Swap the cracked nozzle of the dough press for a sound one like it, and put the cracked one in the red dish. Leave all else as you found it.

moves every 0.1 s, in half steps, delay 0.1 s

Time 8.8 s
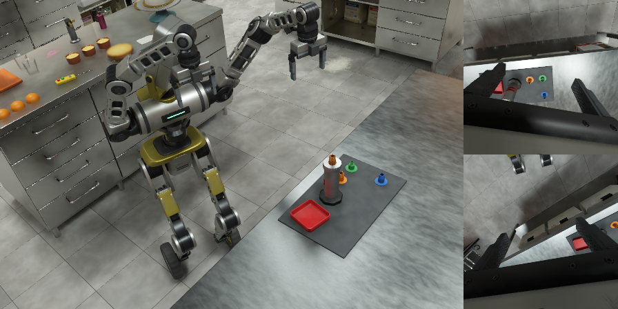C540 R452694551500600500588500547110e389674561 L546703589500600500588500547110e509682640

hold
R500496500 L500496500
R500482500e500482500 L500482500e500482500
R500466500e500464500 L500466500e501464502
R500454500e503456501 L500452500e499454498
R500446500e508454521 L500446500e496454491
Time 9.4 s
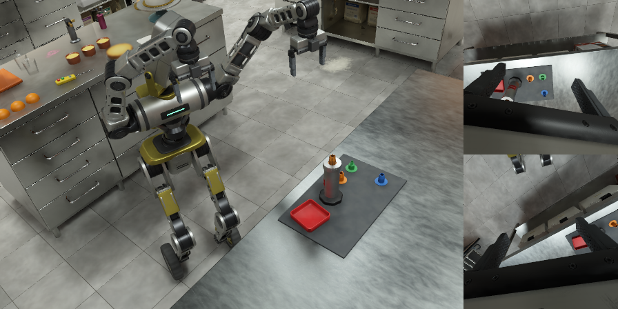C540 R452687551500600500588500547110e390668561 L546696589500600500588500547110e508676640

R500452500e506456513 L500452500e498458496
R501458502e500458500 L501460502e503460501
R500460500e498458496 L500460500e501460502
R499458498e501458502 L499458498e500458500
R500464500e496462487 L500464500e502460504
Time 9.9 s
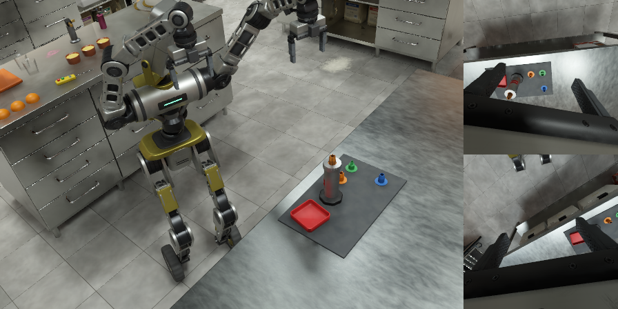C540 R452675551500600500588500547110e390656563 L546684589500600500588500547110e508664639

R500478500e490466485 L500478500e504468509
Re492482493
hold
hold
L500498500
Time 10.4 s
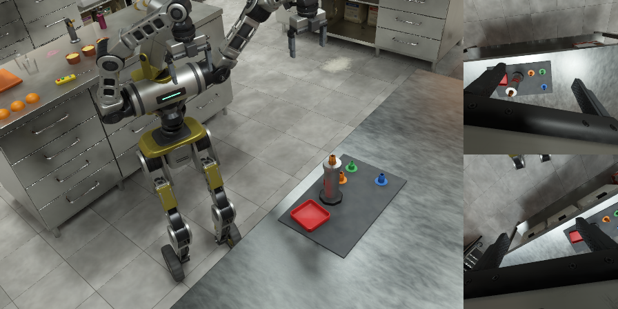C540 R452672551500600500588500547110e389652561 L546681589500600500588500547110e509660641

hold
B504500504
B514500515
B527501528
R505502496 L505502498 B532501533
B525500525
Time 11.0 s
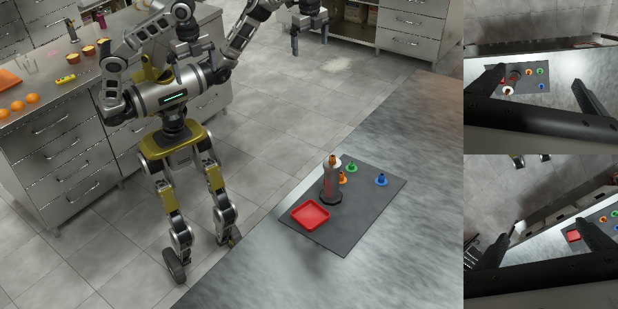C540 R459672547501600500585500552110e398652552 L551681590500600500585500552110e512660639

L499500503 B512500513
L491496504 B510500512
L494496502 B520501524
L506502498 B535502540
R512504492 B547502553
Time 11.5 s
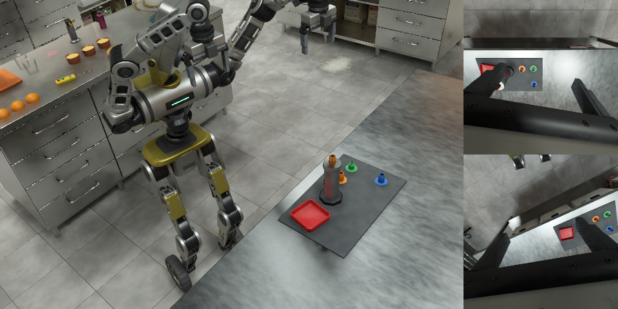C540 R470672543501600500581499559110e410652542 L558680594501600500581500559110e516660639

B556503563
L499498502 B561504568
B563504570
B561503568
R500500502 B555503563
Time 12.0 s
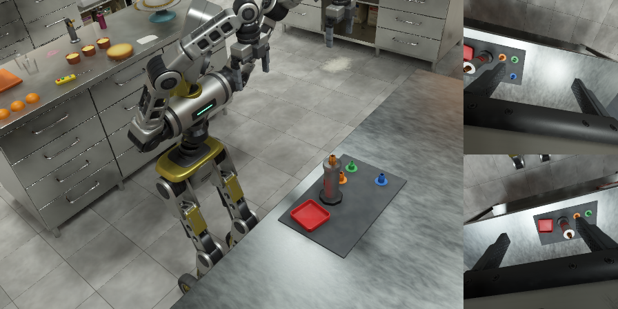C540 R507672534500600500564500577110e449652519 L580681605500600500564500577110e527660640

B547503554
B537502542
L498500500 B525501528
B511500513
R494498499 L496498498
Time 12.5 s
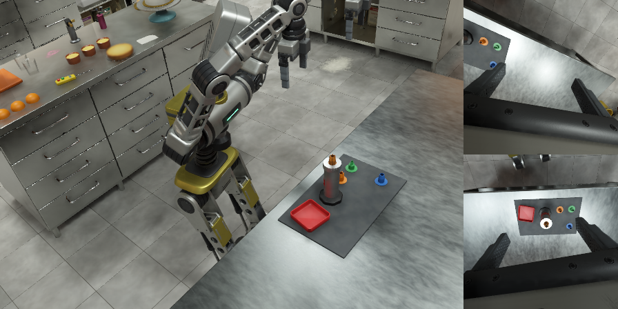C540 R531672535500600500551500586110e472652511 L592681616500600500551500586110e533660641

hold
hold
hold
L502500500
hold
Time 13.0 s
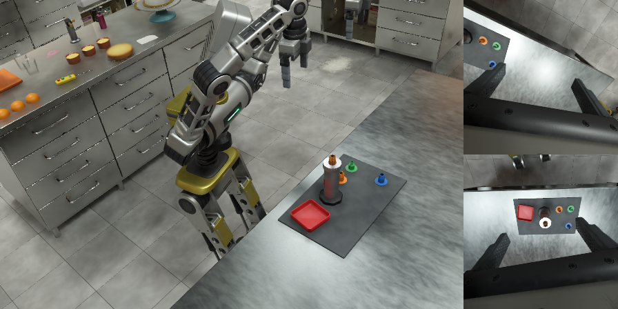C540 R530672535500600500551500586110e471652511 L591681616500600500551500586110e533660641

hold
hold
E499500
E486506
E458518
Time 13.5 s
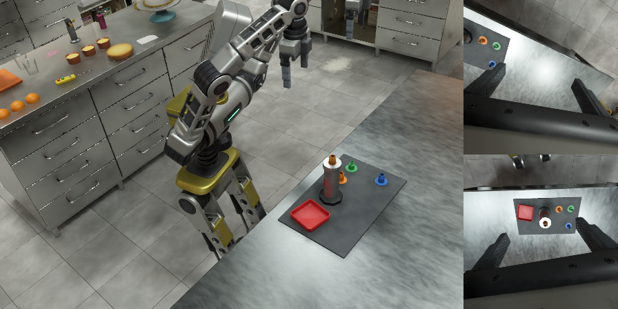C540 R530672535500600500551500586110e472652511 L591681616500600500551500586110e533660641

E424533
E399544
E391547
E404542
E435528
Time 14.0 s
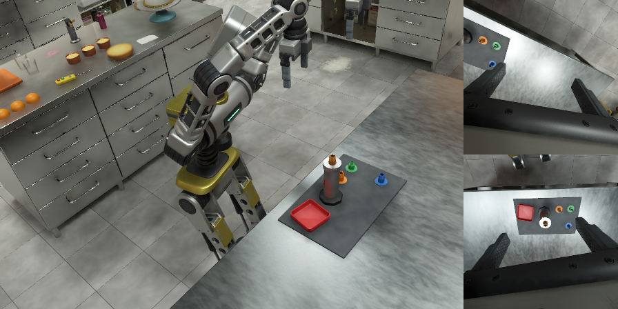C540 R530672535500600500551500586110e472652511 L591681616500600500551500586110e533660641

hold
hold
hold
hold
hold
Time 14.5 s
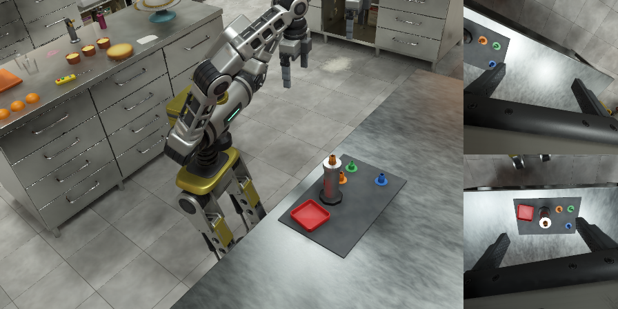C540 R530672535500600500551500586110e472652511 L591681616500600500551500586110e533660641

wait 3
L497500504502500499500
L495498507503500498500
L491498509503500498500
L491498512505500497500
L489498518509500495500
L485496522510502494500
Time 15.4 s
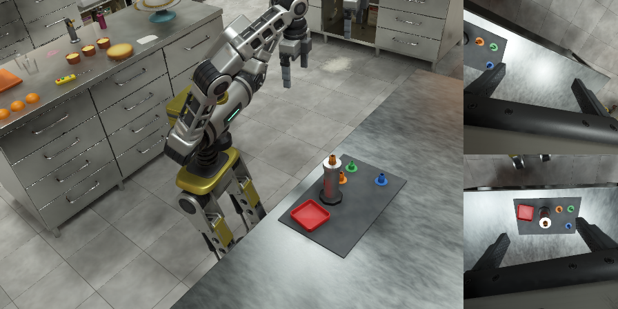C540 R530672535500600500551500586110e472652511 L589681618502600504551495586110e530660643

L481496524512502493500
L481496527513502490500
L478496531515502489500
L476496532515502489500e473506533
L475496532516502487500
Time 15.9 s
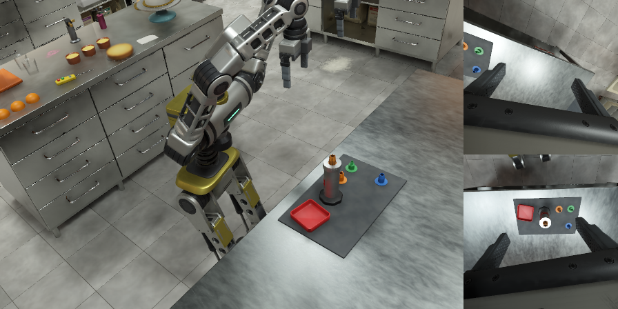C540 R530672535500600500551500586110e472652511 L584680626511598516552481583110e523659650

L474496535519502485500
L473498538520502482500
L479504539519506480500
L497522543514512481500
L529556539502522483500e491554562
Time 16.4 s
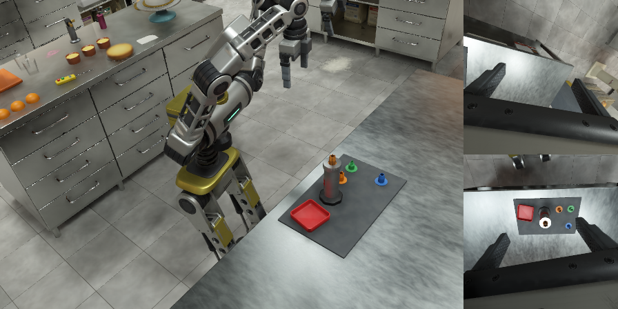C540 R530672535500600500551500586110e472652511 L578680636528591531550459576110e513664662

L560592526490532490500e510570563
L578616504482540496500e527580556
L581626480479544496500e535586547
L574630456476548495500e539590538
L565632432476552493500e542594529
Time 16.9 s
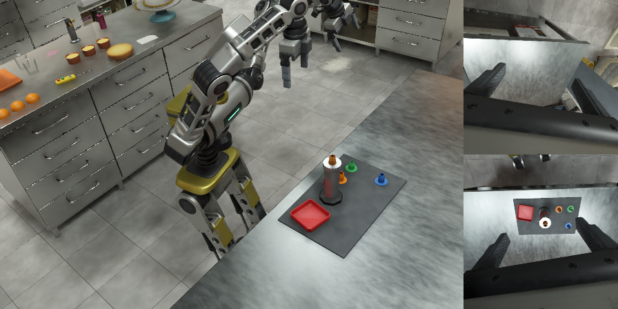C540 R530672535500600500551500586110e472652511 L595708637542590507570462561110e520686676

L556630407474554490500e544600521
L544622382473556485500
L534608360472558479500
L524590342468558472500
L511568327466556464500
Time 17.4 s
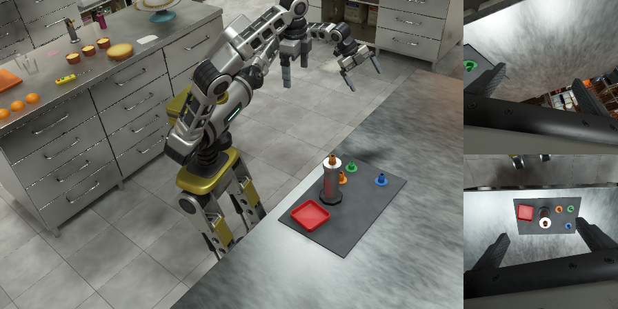C540 R530672535500600500551500586110e471652511 L608740607546580462588462528110e533712677

L496548317465554458500e550600463
L483522315463552450500e547586453
L486488336467546436500e538572453
L504462381475534422500e528558459
L521446427484522415500e517540470
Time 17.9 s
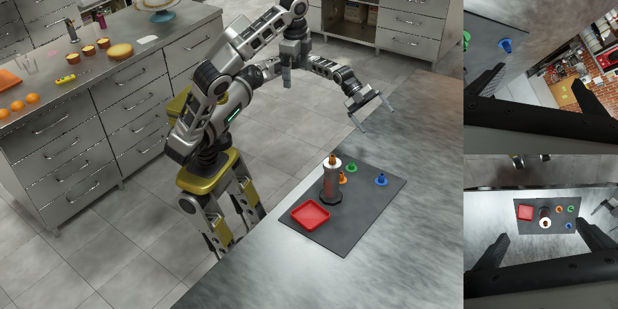C540 R530672535500600500551500586110e472652511 L606746561547539421568427504110e545735665

L525440459492514415500e512526477
L518442471497510417500e508522482
L503448473501512419500e508518482
L488456470502514421500e508518482
L474464469503516423500e508518482
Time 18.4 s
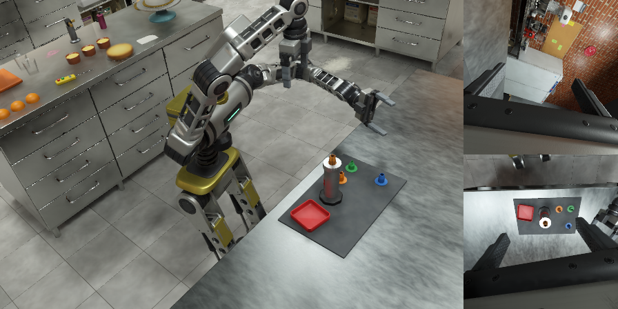C540 R530672535500600500551500586110e472652511 L609731550548497412498400503110e548741660

L461474467506518425500
L449486467507518427500
L445498467508520432500
L441510469510522435500e506514483
L439518472510522440500e504516482
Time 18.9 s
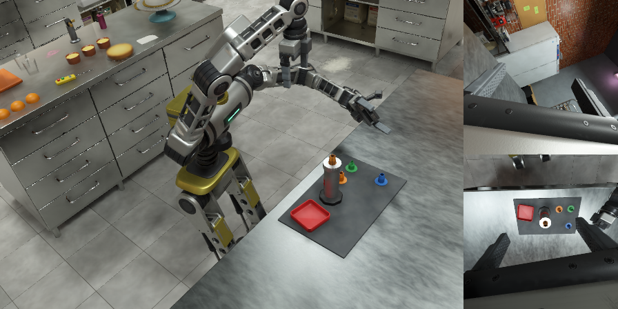C540 R530672535500600500551500586110e472653511 L597727540522477405436423504110e550745655

L438528475510524444500e505514484
L442534478512524448500e506510483
L445540480512522452500e506508485
L447542484511522455500e504508486
L453546490512520459500e503508489
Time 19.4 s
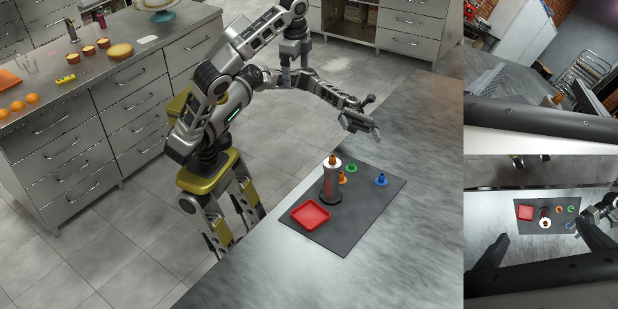C540 R530672535500600500551500586110e472652511 L581735534491484402408463515110e551748651

L458546491512520464500e503508489
L465544494512518468500e503506489
L470540496509516472500e502504492
L474536499510514476500e502504492
L479532500507512480500
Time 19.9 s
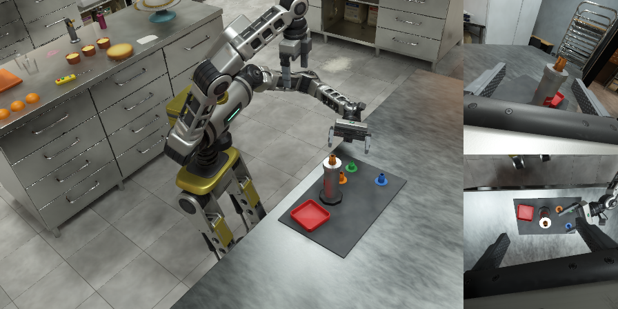C540 R530672535500600500551500586110e472652511 L571747532472500404405490528110e551750648

L485526502507510484500
L487522501505508488500
L491514500504506491500
L496508500
hold
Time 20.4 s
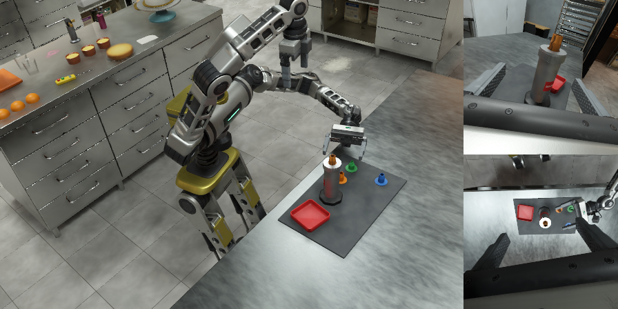C540 R530672535500600500551500586110e472652511 L567753533465509407406500535110e552750647

hold
R500502500
R505510497500504500500 L500500500
R511520491500508500500
R521540484500516500500
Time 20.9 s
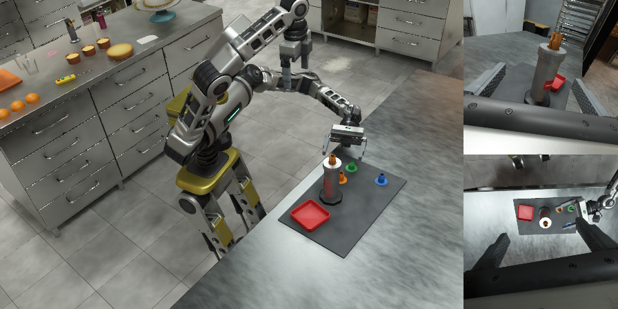C540 R531674534500600500553500585110e472652510 L567753533465509407406500535110e552750647

R531558478500522500500
R539572471500528500500
R542582469500530500500e513512479
R546586467500532500500e518514483
R546586467500532500500e523518485
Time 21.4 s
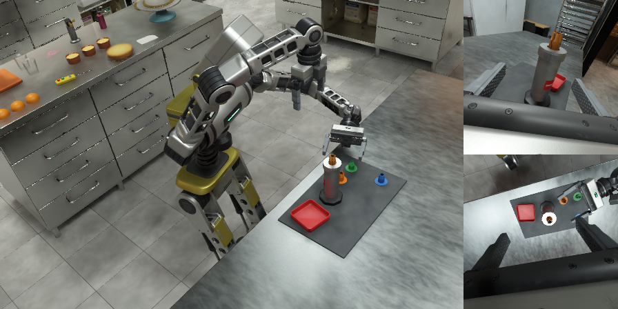C540 R542694526500600500573500568110e475656504 L567753533465509407406500535110e552750647

R546588467500532500500e528522484
R546588467500534500500e531528485
R546586467499534498500e537536477
R544584468499532498500e541544470
R539576471500528500500e537544472
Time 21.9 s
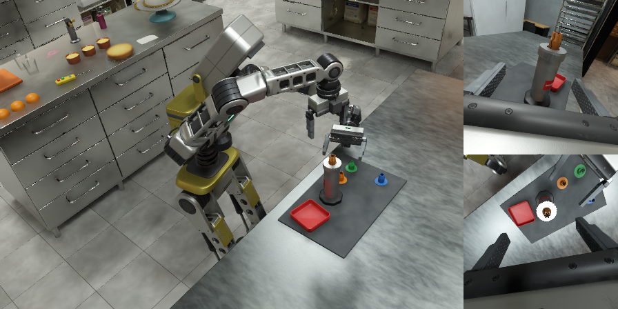C540 R554718518500600500591500542110e485664498 L567753533465509407406500535110e552750647

R535564476500524500500
R525544484499518498500
R515528489499518498500
R506512494500548500500e506510494
R502504499500584500500e503508494
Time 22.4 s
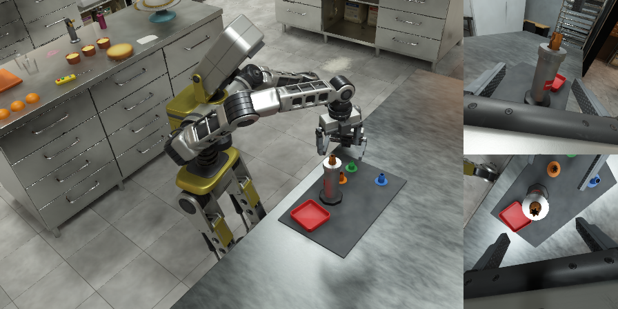C540 R560729514500600500599500516110e490671496 L567753533465509407406500535110e552750647

R500500500500602500500
R500500500500606500500e499502498
R501498502500606500500
R500500500500606500500e499500498
R500498500499606498500
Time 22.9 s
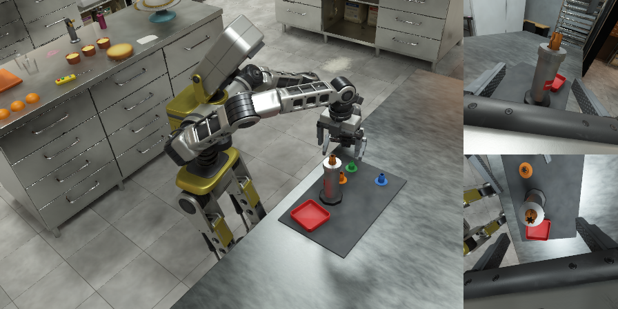C540 R560729514500600500569500428110e490671496 L567753533465509407406500535110e552750647

R500500500500606500500e498500497
R500500500500606500500e502504495
R500502500500606500500
R500500500500606500500e499502498
R500498500500606500500
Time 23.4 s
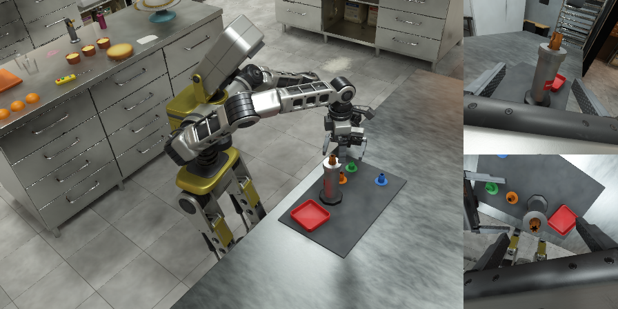C540 R560729514500600500478500403110e490671496 L567753533465509407406500535110e552750647

R499500498500606500500e501502497
R500500500500606500500
R500502500500606500500e502502499
R501500502500606500500e501502497
R500500500500606500500
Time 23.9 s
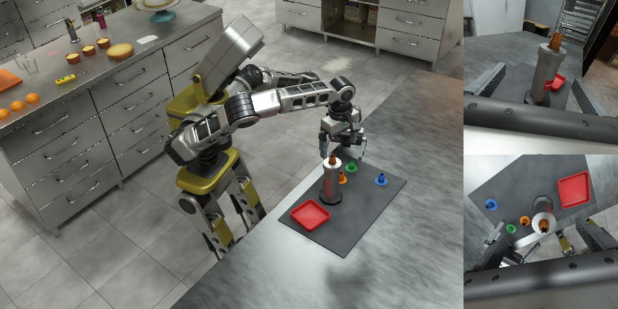C540 R560729514500600500406500465110e490671496 L567753533465509407406500535110e552750647

R500500500500606500500e500498500
R498500501500606500500
R500500500500602500500e500504496
R500500500500582500500
R500500500500556500500
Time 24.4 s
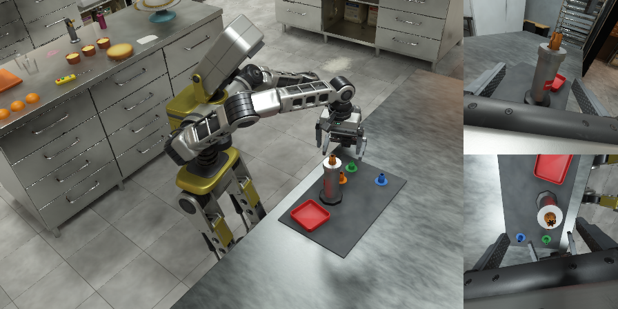C540 R560729514500600500415500553110e490671496 L567753533465509407406500535110e552750647

R500498500500530500500
R500500500
hold
hold
R497510504 L495504496
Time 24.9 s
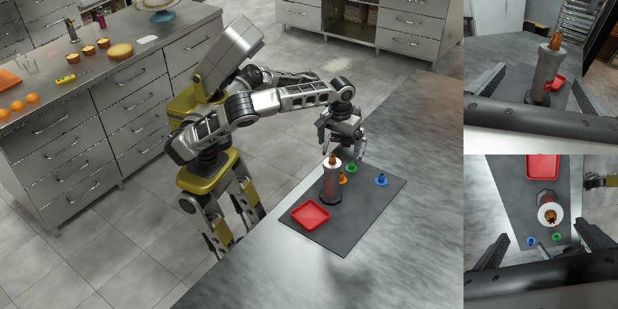C540 R560729513500600500423500564110e490670497 L567753533465509407406500535110e552750647

R493522508500500500472 L489512488500500500475
R489540513 L480522477
R485554515 L473528467
R485564515 L465532458
R489566513 L464532452
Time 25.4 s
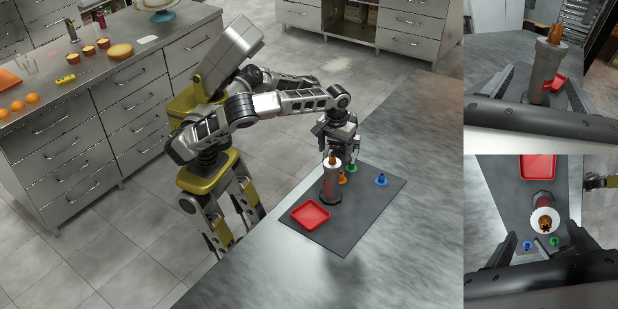C540 R557740517500600500423500564082e490671495 L561759526465509407406500535085e552754643

R495556507 L469528449
R499544503 L474520450
R498530501 L479512454
R500518500 L486508462
R499508498 L491504475
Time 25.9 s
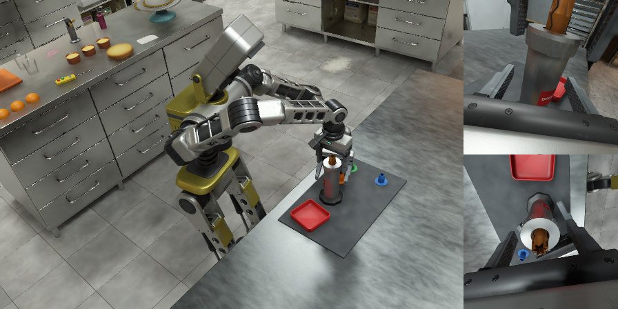C540 R556751518500600500423500564082e492674494 L555764513465509407406500535085e553759633

L494502485
R500500500
hold
hold
R500500500500500500460 L500500500500500500460
R500500500500500500460 L500500500500500500460
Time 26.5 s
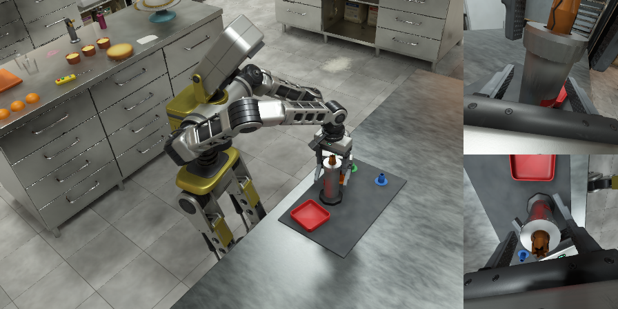C540 R556751518500600500423500564082e492674494 L554764511465509407406500535085e553759631

R500500500500500500460 L500500500500500500460
R500500500501500502490 L500500500500500500460
R500500500500500500490 L500500500500500500490
R498500501500500500490 L500500500500500500490
L500500500500500500490
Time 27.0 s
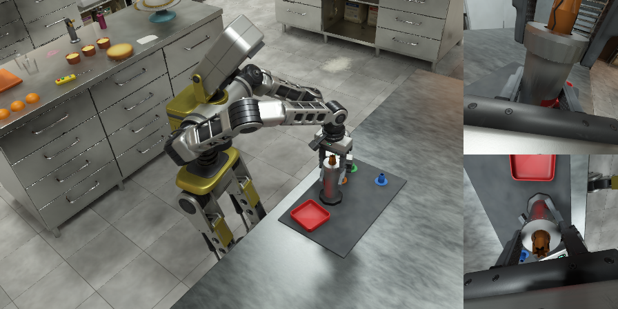C540 R556751518500600500423500564059e492674494 L554764511465509407406500535052e553759631

hold
hold
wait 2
R500500500500480500500
R500500500500456500500
R500500500500428500500
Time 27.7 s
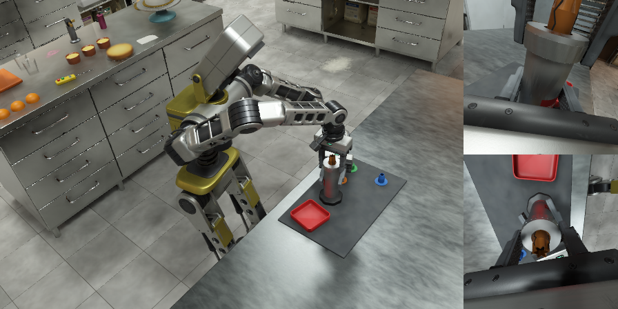C540 R556751518500600500414500551059e492675493 L554764511465509407406500535052e553759631

R498500501500406500500
R498500501500396500500
R498500501501392502500
R498500501501392502500
R498500501501392502500
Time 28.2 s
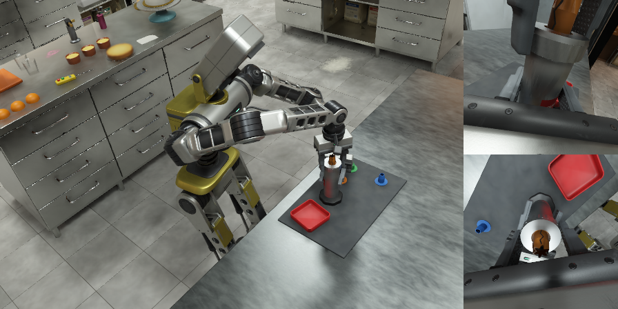C540 R557751518500600500408500461059e493681487 L554764511465509407406500535052e553759631

R498500501500392500500
R498500501500394500500
R498500501501394502500
R498500501501392502500e502514492
R497500499500392500500
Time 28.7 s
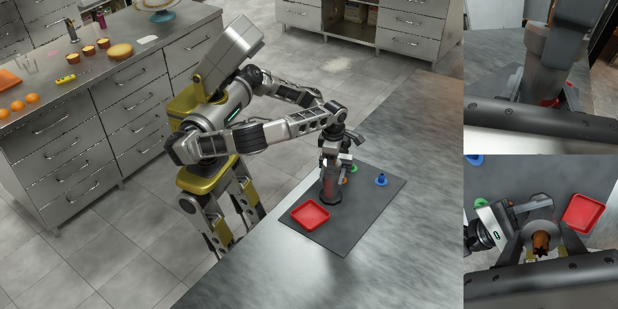C540 R557751518500600500483500401059e494686483 L554764511465509407406500535052e553759631

R497500499500392500500
R497500499500392500500
R497500499500392500500
R498500501500392500500
R499500498501394502500
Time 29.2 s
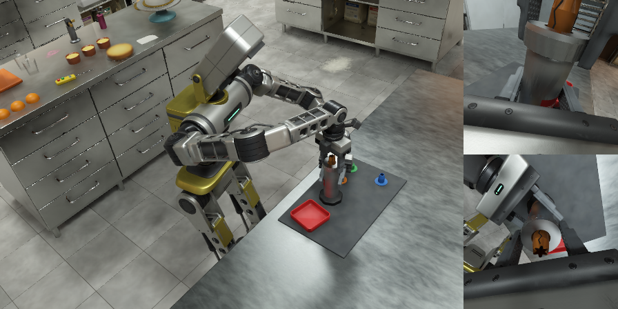C540 R556751518501600500574500433059e495691480 L554764511465509407406500535052e553759631

R499500498501394502500
R499500498500392500500e502510495
R497500499500392500500
R499500498500392500500
R499500498500392500500
